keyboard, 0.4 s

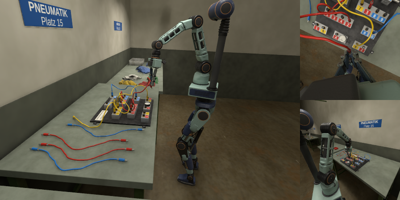R 28 361 1228, -10 99 -14, -59 6 80, 11. Base. Camera 1445, 2 38 93, 100 -4 0

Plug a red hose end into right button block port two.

> a19 f21 w62 k10 q23 j8 x10
